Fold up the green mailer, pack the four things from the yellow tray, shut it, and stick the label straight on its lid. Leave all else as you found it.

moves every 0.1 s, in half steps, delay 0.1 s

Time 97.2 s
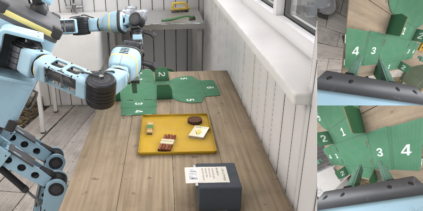C524 R470652646499586552501552414045e449618545 L470653733501586449501449414046e394613774

R498526530498500500500 L500526470502500500500
R499524522494500499500 L501524478506500501500
R500512504484500500500 L500512496516500500500
R500498486470500498485e523470529 L500498516528500499485e510472499
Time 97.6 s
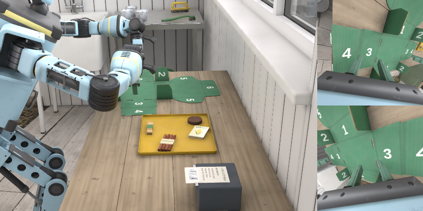C524 R470657651499587550501550413045e452620551 L470658727500587450502450413046e395615773

R502492468464500498500e521460527 L500492532536500500500
R501498458462500500473 L497496542538500502474
R502504450462500500500 L498502548538500502500
R502506448464500500500 L500504552538500500500
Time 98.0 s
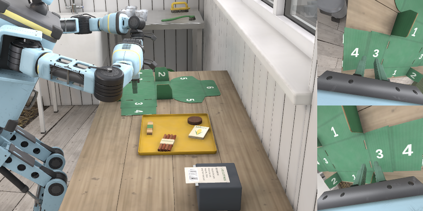C524 R470657644500597526501526403014e455613556 L470657734500597474502474403014e397608773

R500504462474500499500 L500504538526500499500
R500500484488500501500 L500500516
L500500504502500500500
R500500500500500500486 L500500500502500500486
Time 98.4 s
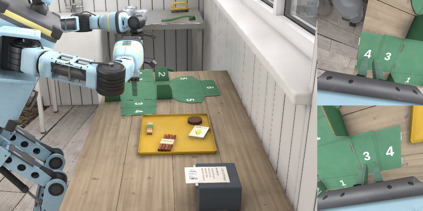C524 R471657638500599510501510401014e456611557 L470658740501599489502489401014e397607773

hold
L500500500
hold
hold
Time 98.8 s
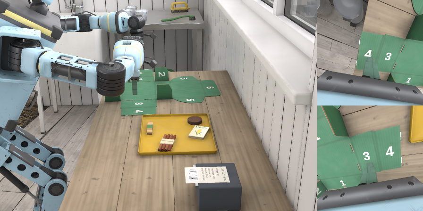C524 R471657638500599511501511401000e456611557 L470658740500600490501490400000e397607773

hold
R503500472500498500540 L497504512498500500540
R509502443500498500540 L493510521498498502540
R511502425500498500539 L493518523500496502540
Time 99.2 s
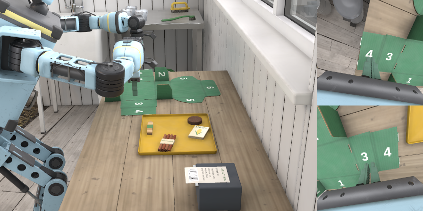C524 R471657632500599511502511401020e454611552 L469659743500599489502489401015e396607774

R511504423 L496524520500498500530
R510520431502498500500e469496442 L496530514
R508536447502496500500 L499530508498498500500
R504548468 L500528502
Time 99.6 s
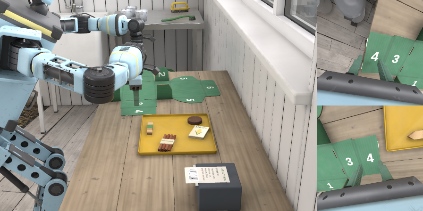C524 R473661617500599512504512401045e447611539 L469665746500599489504489401045e395610774

R502552486 L500524500
R500542498 L500518500
R500526500 L500512500
R500512500 L500506500
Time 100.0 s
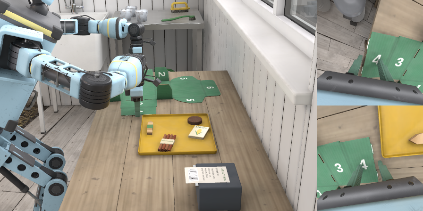C524 R473670616500599511504511401045e446614538 L469669746500599488504488401045e394612774

R500508500
hold
hold
R499506506 L501500494
R499506512 L501500488
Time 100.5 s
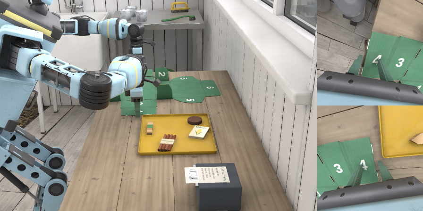C524 R473670616500599511504511401045e446614538 L469669746500599488504488401045e394612774

R500504518 L502500484
R499502522 L502500486
R498502518 L501502492
hold
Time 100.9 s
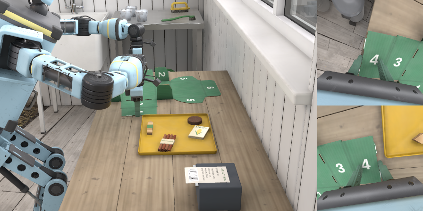C524 R474670618500600510504510401046e447615540 L469669743500599489504489401045e395612774

L501500494
hold
hold
L501490490494500499500
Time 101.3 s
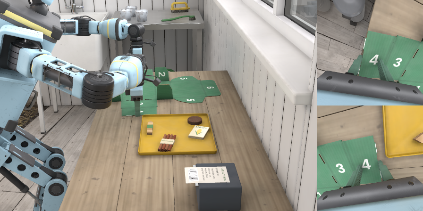C524 R474670618500600510504510401046e447615541 L469669743500599489504489401046e395612774

L500480486488500499500e495490505
L500474484482500498500
L500474480476500499500
L503474476474500499500
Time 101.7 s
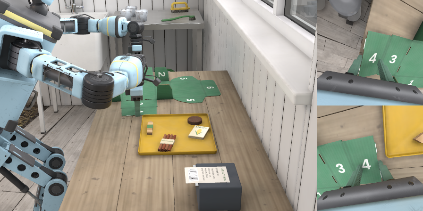C524 R474670618500600509504509401046e447615541 L469663742501598479505479402046e394611775

L502478470474500499500
L502480466476500499500
L502480464482500500500
L502480462484500498500
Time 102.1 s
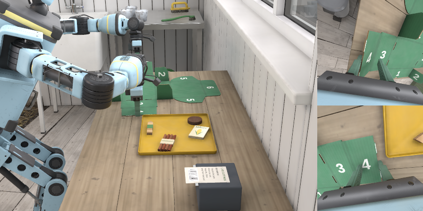C524 R473670618500600510504510401046e447615541 L469659736501593464505464407045e394612775

L503482460484500498500
L502486464482500500500
L502492466482500500500
L502498468482500498500
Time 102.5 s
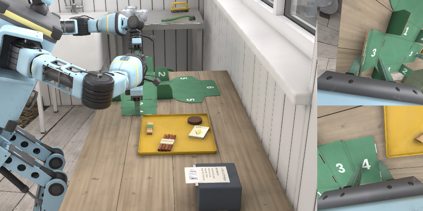C524 R473670618500599510504510401046e447615541 L469655728502588453504453412045e394613774

L502502468486500498500
L502508468492500499500
L502512466e509502493
L504514470502500500500
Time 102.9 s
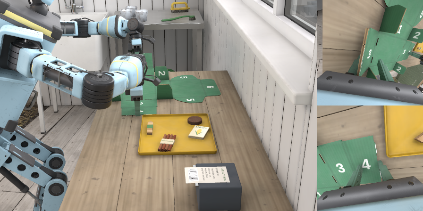C524 R473670618500599510504510401046e447615541 L470657721502585448504447415045e395615773

L503516478508500501500
L499522494520500502500
L499524510530500502484
L499530524534500502500
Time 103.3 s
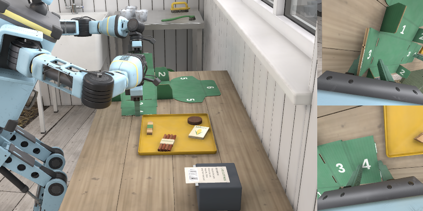C524 R473670618500600510504510401046e447615541 L470658722502592461505461408040e397613772

L498536534534500502474
L502540538536500500500
L506540535536500500500
L505530523528500501500
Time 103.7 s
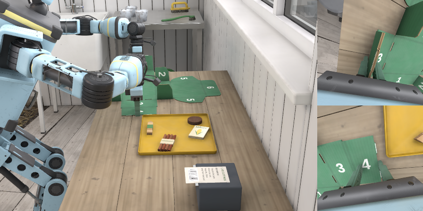C524 R473670618500599510504510401045e447615541 L470665729501599485505485401015e400611770

L503520510516500500500
L501512506
L500506504504500500500
hold
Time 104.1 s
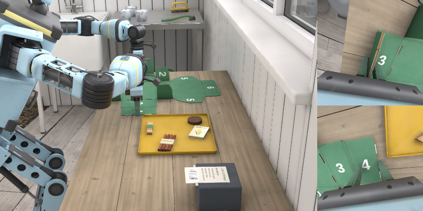C524 R473670618500599511504510401045e447615541 L470668731501600492504492400015e401612769

L500502500502500500485
hold
hold
hold
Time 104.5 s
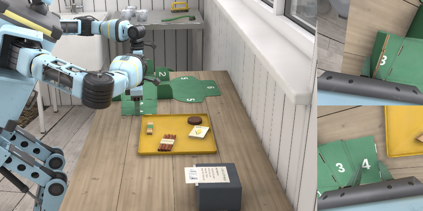C524 R473670618500599510504510401045e447615541 L470668731500600493504493400003e401611769

L502502500
hold
hold
hold
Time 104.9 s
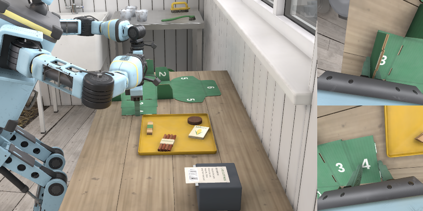C524 R473670618500599511504511401045e447615541 L470668731500600493504493400003e401612769

R499502508 L500506496
R499502512 L501508490
R498502514 L501508488
R498502516 L502504486
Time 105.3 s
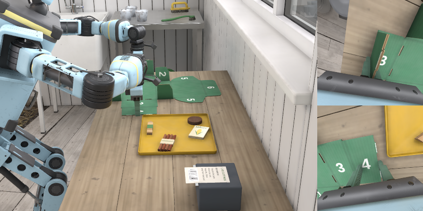C524 R473670619500600509504509401047e448615541 L470669730500600494504494400003e401612769

R498494516504500500500 L502504486
R498486516
R498478516
R498474518508498501500
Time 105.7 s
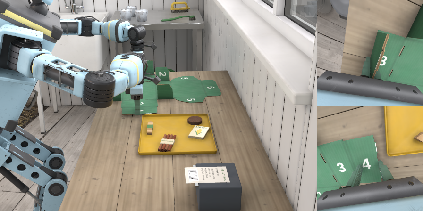C524 R473668619500600509503509400047e448614542 L470669730500600495504495400003e401612769

R498470520512498501500 L501502488
R497464524516498500500
R498460530520498500500 L501502490
R498458536522498501500e499486492 L501502492
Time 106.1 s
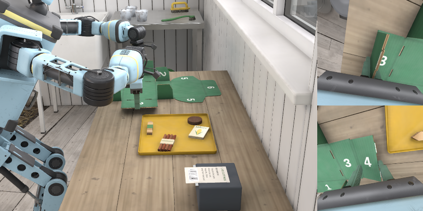C524 R473660621500599516503516401047e448612541 L470669731500600495504495400003e401612769

R497460542530498502500 L501502494e500496502
R497466546536498502500 L500502496
R496478550538500502500
R496488554536500502500 L500502498
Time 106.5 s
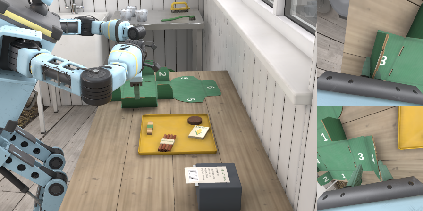C524 R473651630499592539503539408045e447611538 L470669731500600494504494400003e401611769

R495502556532498504500 L502504500
R494516554528498503500 L502504502
R495532546516500502500 L501504506
R496546538 L501502508
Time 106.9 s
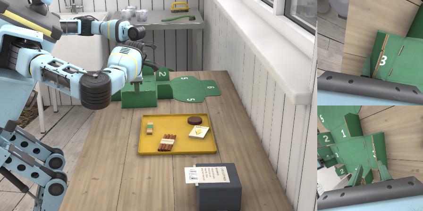C524 R472653639498586552504552414045e446616540 L470669731500600493504493400003e401611770

R498528532500500500500
R497520522492500501500
R498508502480500500500 L500502498
R500496482470500498485 L501502494
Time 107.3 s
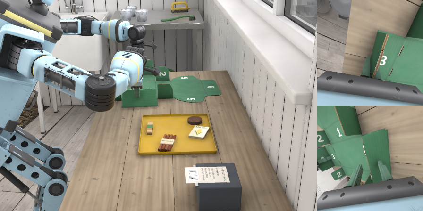C524 R472657643498589546503546411045e450617545 L470669732500600493504493400003e401611770

R502494466464500498500 L501502492
R503500456462500500470
R508504451462500500500e514470518 L500498496
R514504449466500498500e511472513 L500496498
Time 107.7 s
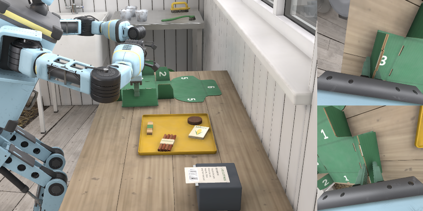C524 R473657634499598520504520402014e453611550 L470669731501600493504493400003e401611769

R510500467478500497500 L500496500
R503500488
L500500500
R500500500500500502486
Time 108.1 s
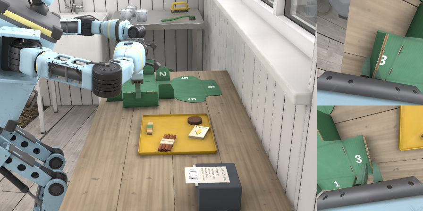C524 R474657630500599511504511401014e454609551 L470668731501600493504493400003e401611769

hold
R500500500500500500500
hold
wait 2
R499482508492498499500 L500488500504498500500
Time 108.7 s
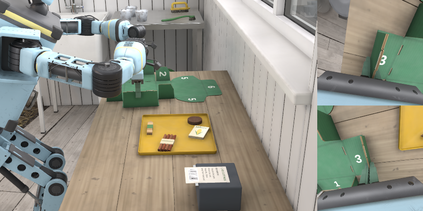C524 R474657630499599510504510401002e454609551 L470668731501600493504493400003e401611769

R500462514484496498500 L500472496508498501500
R499450522486496498500 L501458488510498501500
R499450528490498499500 L503452478508498501500
R496450538494498499500 L502452466508498501500
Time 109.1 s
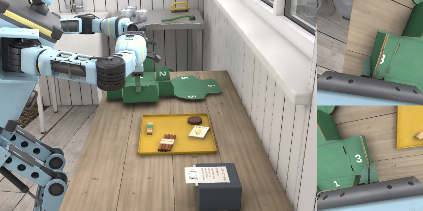C524 R474648634500600499505499400002e458604560 L470660729500600500505500400003e403607768

R496454548494498499500 L503454456508498501500
R495462556494498499500e515464564 L504462448508498501500
R495470558494498499500e511454562 L504470448506498501500
R495478556496496500500e507460559 L504480448506498501500e530484467
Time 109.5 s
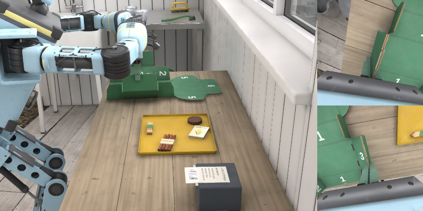C524 R474640643500600493504493400002e461596573 L471653720500600506505506400003e410603762

R495488544 L503488458e521486476
R498502496512498499500 L502500498488498501500
R502516448528498501500 L499514540472498499500
R504528428536498502500 L497526558464498500500
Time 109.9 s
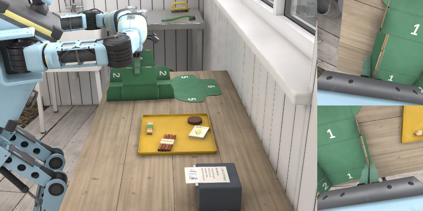C524 R474639646500600497505497400002e460596569 L471651717500600503505503400003e408603764

R504534434536498502523 L496532552464498500523
R503528454532498502500 L498528536468498498500
R502512470524500501500 L497510522476498499500
R501470476514500502500e481488459 L498466520486498500500
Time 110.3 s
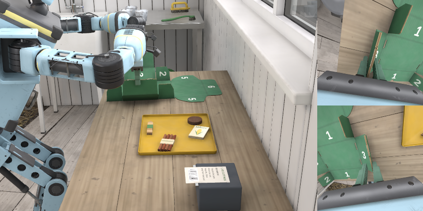C524 R474645634499598522506522403025e453604548 L471657726501598478505478403026e399609771

R494434479504500500475 L499424522
R455442505496500500500 L499402526
R411474534492500499500 L498408518
R389490549492500499500 L502438468502500500500e522466486
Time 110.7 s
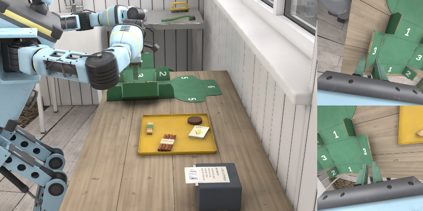C524 R467635633499597524505524403000e453599548 L470641731501597474506474404026e399602772

R385492549492500501500 L508470414506500501540e540476468
R384496549492500501500e526478572 L512486385512502501540e558480450
R388506547492500501500e527480582 L512490381516500500540
R409540540492500501500e519502579 L510504382516500500540
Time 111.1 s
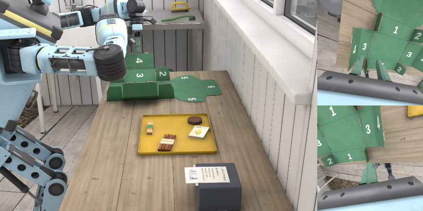C524 R443634644500598518505518402000e459595563 L472634713501598480505480402050e409597763

R436576531494500501500 L509526388516500502540
R470594517 L508558412516500500539
R495600505498500500500 L505590442516500502500
R506588503 L504596470514500500500
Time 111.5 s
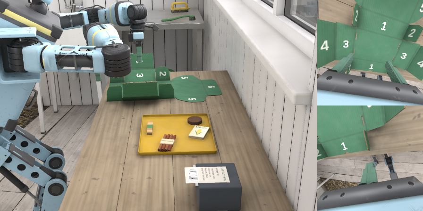C524 R432650649499599514505514401000e460604571 L473643692500600493506493400107e419600749

R506572501 L502594486512500499500
R504542500 L499586494508500501500
L500570496
R500500500 L500540498
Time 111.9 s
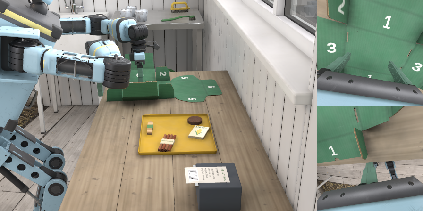C524 R433663649500599514505514401000e459611570 L473662689499600500506500400110e421608745

hold
hold
hold
hold
hold
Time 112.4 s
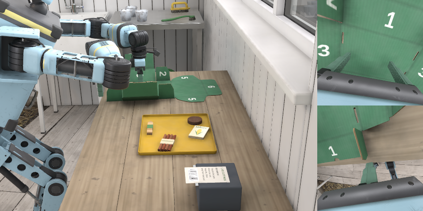C524 R433663649500599514505514401000e459611570 L474665688500600500506500400110e421609745

R504500500 L500516502
R508500503 L498532504e498508504
R508500503e502496502 L498538504
R508500503e502492500 L500534502
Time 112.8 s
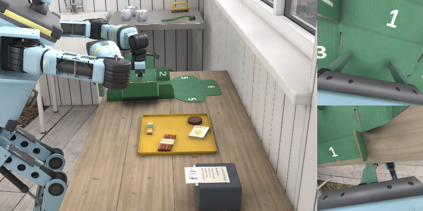C524 R434663650500599514505514401000e460610570 L473670689500600500506500400110e420611745

R508500503 L500530502
R510502503 L498536504502500500500
R512502501 L498538504
R514498502
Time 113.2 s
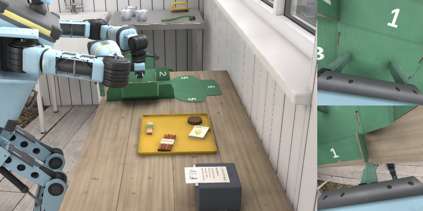C524 R435663650500599514505514401000e460610570 L473670689501600499506499400110e420611745

R516488502
R518478502
R522472503
R528470503
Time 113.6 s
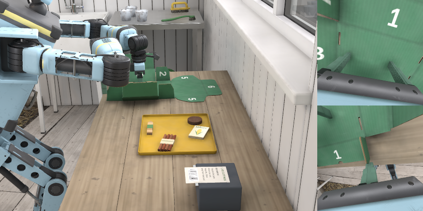C524 R438658650500599514506514401000e460607569 L473670689501600499506499400110e420611745

R538470502500500500500
R546472503
R554476502
R560482503
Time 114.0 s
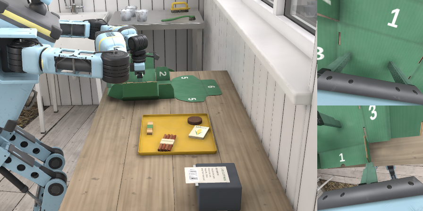C524 R445652651499599514506514401000e460604568 L473670689501600499506499400110e420611745

R562490503
R562496505e500492496
R562504505e500496498
R560512505e500502500
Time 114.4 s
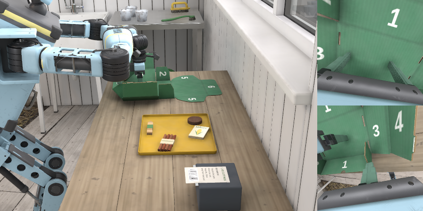C524 R458650652499599514506514401000e460602567 L473670689501600499506499400110e420611745

R554520504e500506500
R548518504e501504506
R534482502e502486502
R526444501
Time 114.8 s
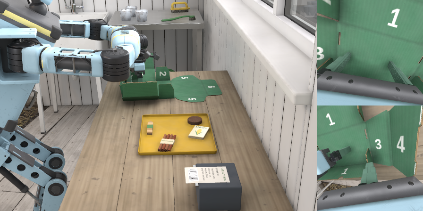C524 R465650652499599514505514401000e460602568 L473670689501600499506499400110e420611745

R552448504500500498500
R586480508499500494500
R606498508499502490500
R610500509502502486500
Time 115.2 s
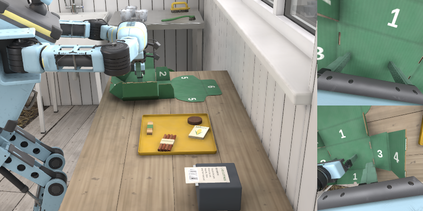C524 R481642653504599514506513401000e461598572 L473670689501600499506499400110e420611745

R610500509502502482500e503490523
R610502507502502482500e503488525
R608502509500502482500
R604508508500502484500
